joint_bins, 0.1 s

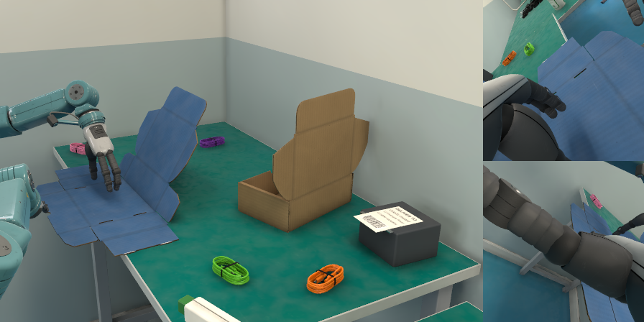R joints 62 43 -81 129 49 -50 13, 359 -29 816, 3 10 -99, 30 95 11, 96, tips 122 1 31, 26 144 96, 4 153 102. L joints 53 31 -31 85 75 -84 -48, 548 176 848, 1 -3 -100, -23 97 -3, 87, tips 15 4 125, 21 -98 126, 4 -99 125. Torso joints 245. Base. Camera 327 -1119 1374, 39 85 -35, 91 -42 0

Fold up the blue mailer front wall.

114 123 126 128 104 125 141 255 128 128 128 128 128 128 128 128 128 128 126 126 123 127 129 122 238 128 128 128 128 128 128 128 128 128 128 128 128 128
